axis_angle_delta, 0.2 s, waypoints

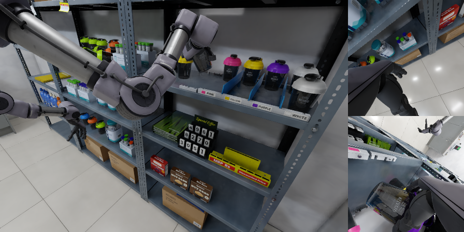R 664 -396 1418, 99 1 -16, -9 88 -47, 79, tips 15 1 126, 25 91 126, 5 98 125, -15 96 122, -37 89 109. L 330 263 858, -50 0 -87, -85 -18 49, 96, tips 15 12 123, 26 -105 124, 5 -106 125, -16 -106 122, -40 -102 103. Base. Camera -61 -695 1529, 75 43 -50, 51 -86 3

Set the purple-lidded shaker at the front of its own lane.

right position: -0.1 -6.0 0.7; rotation: -0.70 -0.19 -0.68 5.6; gripper: 6.4; thumb: 0.1 3.3 -0.1; index: -0.1 -1.8 0.0; middle: 0.0 -1.2 0.0; ring: 0.0 -0.5 0.1; little: 0.0 0.2 -0.1
left rotation: 0.85 0.43 -0.31 0.1
